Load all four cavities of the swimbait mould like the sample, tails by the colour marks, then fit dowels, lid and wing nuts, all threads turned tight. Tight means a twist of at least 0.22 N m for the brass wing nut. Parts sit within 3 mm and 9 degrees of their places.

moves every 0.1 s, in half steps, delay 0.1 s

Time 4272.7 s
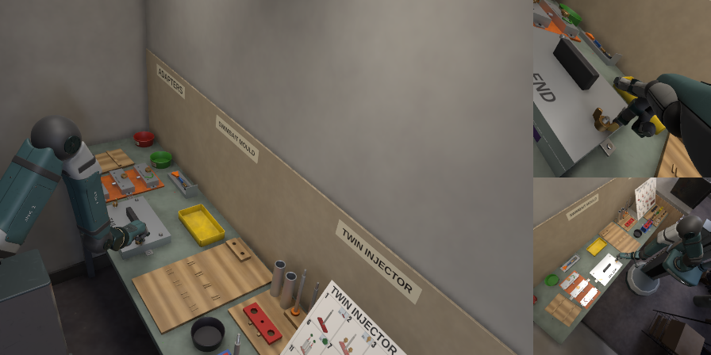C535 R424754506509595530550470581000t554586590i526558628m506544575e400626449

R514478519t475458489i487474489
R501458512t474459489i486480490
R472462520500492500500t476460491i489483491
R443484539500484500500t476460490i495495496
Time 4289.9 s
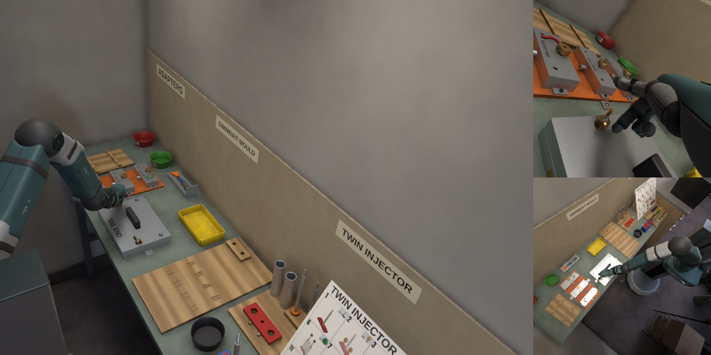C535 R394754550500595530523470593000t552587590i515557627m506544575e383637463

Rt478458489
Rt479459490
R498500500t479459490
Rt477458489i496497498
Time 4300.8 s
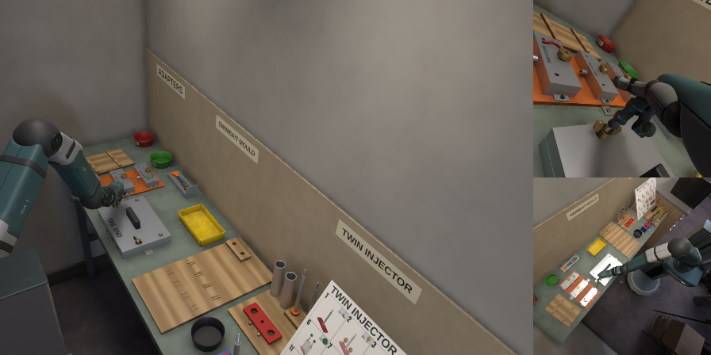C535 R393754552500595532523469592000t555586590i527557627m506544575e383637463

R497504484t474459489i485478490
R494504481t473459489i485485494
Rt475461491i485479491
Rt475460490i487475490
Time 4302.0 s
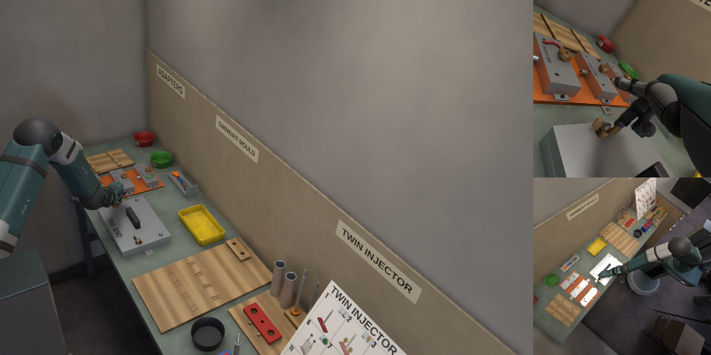C535 R392754551500595532522469592000t552587590i514565628m506544575e383636463

Rt479458490i502475493
R505506485t479458490i501476493
R509506504t478457489i505472492
R511500524t479458490
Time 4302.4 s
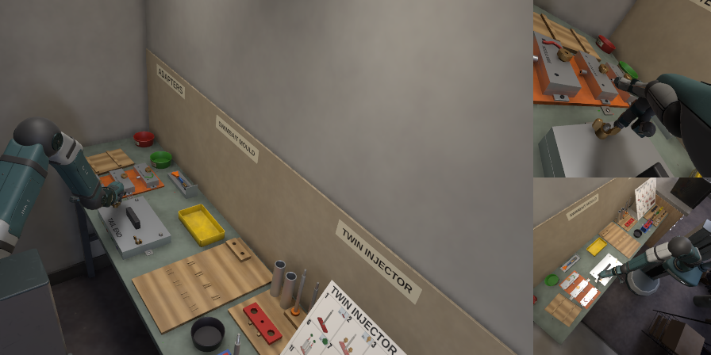C535 R392753552500595532522469592000t552587590i515562628m506544575e383636463

R509480523498500500500t479459490i500474490
R503456514t477457489i499481492
R497452505t476458489i493485492
R495464497t476460490i492502500
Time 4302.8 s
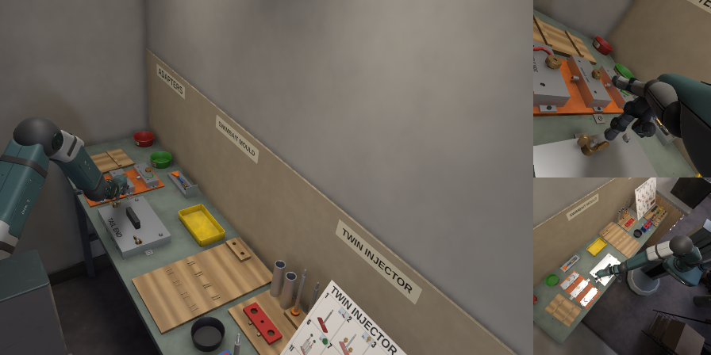C535 R394748556500595531522470593000t555586590i521539621m506544575e383636462

R495466478t476460490i492505502
R494456454t476460490i491508503
R492448426t478459490i495501500
R489448412t477458489i495500499
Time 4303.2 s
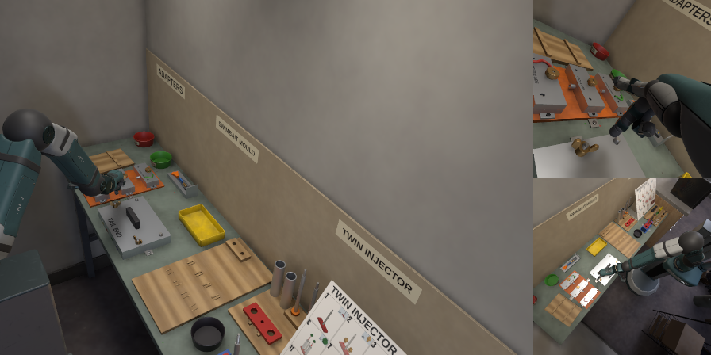C535 R392738547500595531522470593000t553587590i516552626m506544575e381625453

R491456420t478460490i495499499
R493466438t479460490i495500499
R497482466498500500500t477458489i495498499
Rt478458489i495498499
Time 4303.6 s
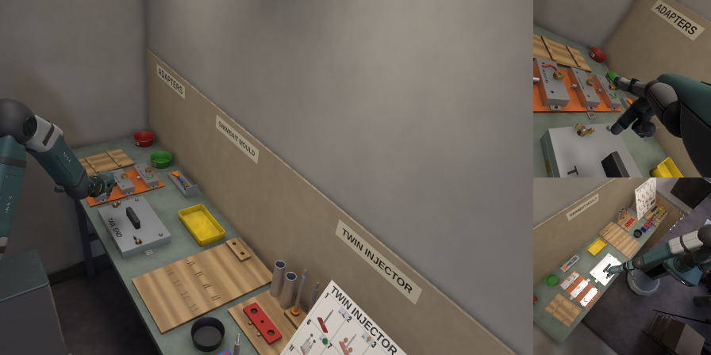C535 R391731534500595531522470593000t552587590i516555626m506544575e380616443

Rt479459490
Rt479460490i496497499
Rt481462492i496494498
Rt480461499i495502500m500500504
Rt480454517i494520501m499505522
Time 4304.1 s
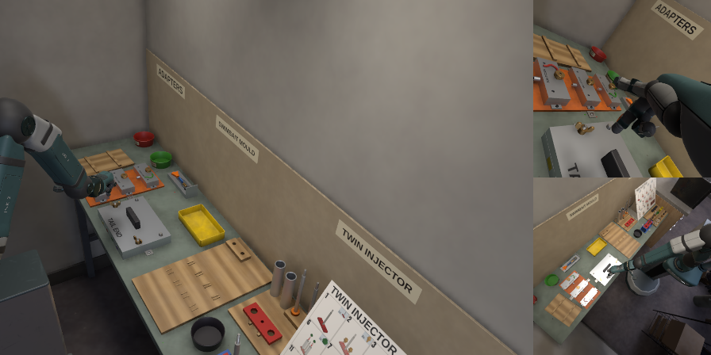C535 R391731534500595531523470593000t552587590i516556627m506544575e380616443

Rt477437529i495536499m498529543
Rt472412536i498540496m498554543
Rt467396537i499532494m499550525
Rt468397537m500535507
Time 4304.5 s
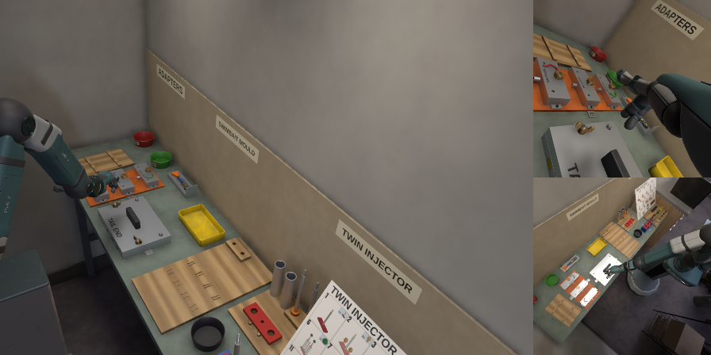C535 R391731534500595531523470593000t555591584i513593627m503581624e380616443

Rt469395536i500509497m501517500
Rt469393535
Rt470395536
Rt470393535
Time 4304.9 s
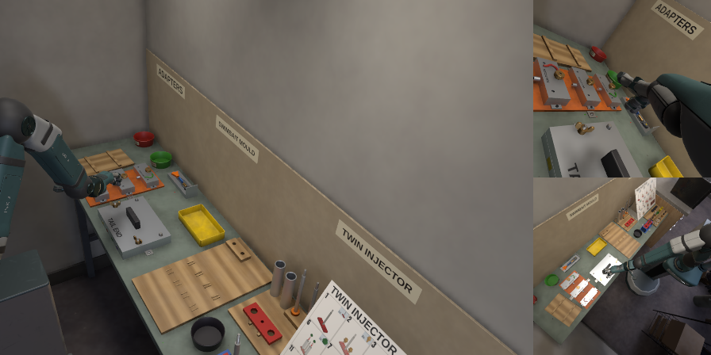C535 R391731534500595531523470593000t553591585i514603625m503606625e380616443

Rt470395536i499504499
Rt470393535i499504498
Rt470395535
Rt470392535i500503499
Rt473395535
Rt473395535
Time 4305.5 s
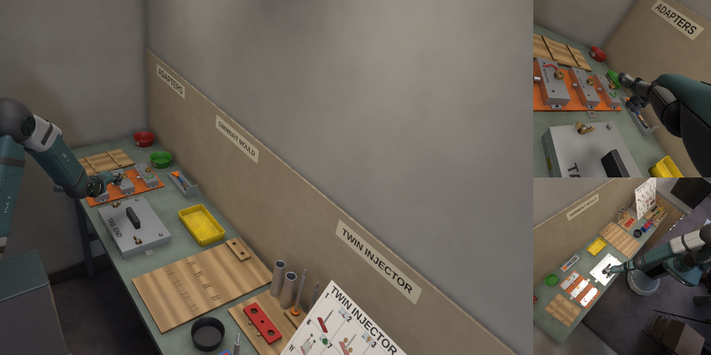C535 R391731534500595531523470593000t551591586i514606623m503607625e380616443

Rt476393535
Rt480391534i501500500
Rt481391534i503499501
Rt481392535m502498501
Rt482392535i504499501
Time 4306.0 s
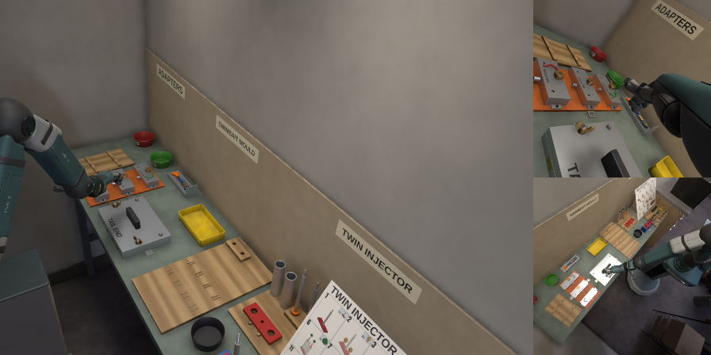C535 R391731534500595531523470593001t541594587i511613620m500608625e380616443

Rt481389534
Rt481389534i504497502m502498500
Rt481388534
Rt479388534i505498502m501498500
Rt485391535
Rt485391535
Rt480390535
Rt480388534i506498502
Rt480388534
Rt480387534i506498502
Rt479387533
Rt484391534
Rt484391534i507498502
Rt479390534
Rt479387534
Rt479387534m502499501
Rt479387532
Rt478387533
Rt483391534
Rt483390534
Rt478390533m502498500
Rt478387533i507498502
Rt478387533
Rt479387532
Rt477387533m503499501
Rt483390534
Rt483390534
Rt478390533i507497502
Rt478387533m503498500
Rt478387533
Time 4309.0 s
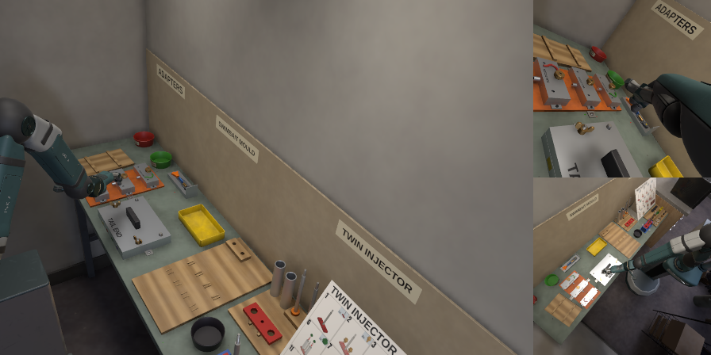C535 R391731534500595531523470593002t540594587i513614620m502608625e380616443

Rt480387532
Rt478387533
Rt483389533
Rt480387532
Rt481387532
Rt482388532i505497502
Rt484386532
Rt486390533i505496503
Rt485388532i505496503
Rt487389532i503494503
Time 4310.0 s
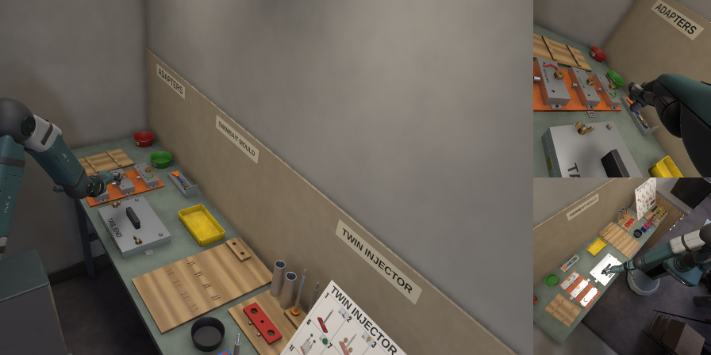C535 R391731534500595531523470593004t533594588i517620617m504607625e380616443

Rt484387532
Rt483386531i503493504
Rt488389533
Rt487388532
Rt490389532
Rt486388532
Rt486388532
Rt485389532i503492504
Rt489392533
Rt486390533
Rt490392534
Rt487392533
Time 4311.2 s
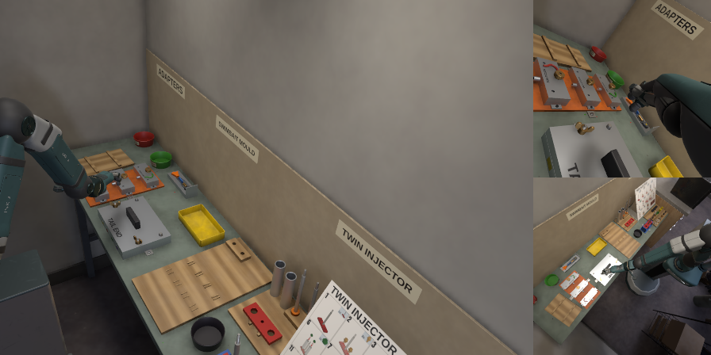C535 R391731534500595531523470593001t530595588i519615619m504606625e380616443

Rt488393534i502496501
Rt486392533
Rt486391533i502496500
Rt490393534
Rt488393533i501496501
Rt490393534i501496501
Rt488393533
Rt488393533i501498501
Rt489393534
Rt487392533
Rt488391533
Rt488392533
Rt488392533
Rt487391533
Rt486392533
Rt487392533
Rt487390533
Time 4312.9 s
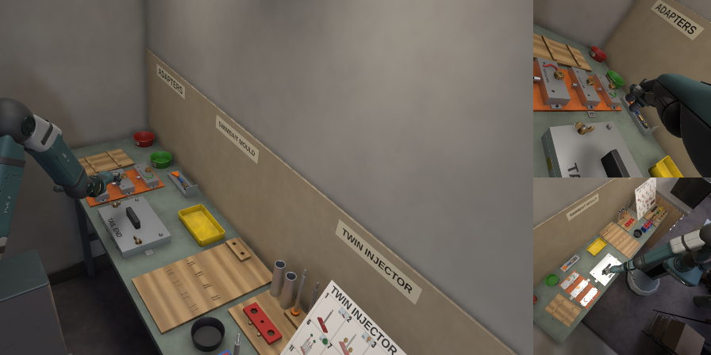C535 R391731534500595531523470593000t531595588i520611619m504606625e380616443

Rt487391533
Rt491393534
Rt491393534
Rt490393534
Rt489392534i500498501
Rt485393533
Rt486390533
Rt490393534i501501500
Rt494393534i501504499m500501500
Rt525419534i502512495m500510499
Rt527455529i503521489m500521495
Rt537473516i504525481m500538483
Rt540490500i504522479m500531484
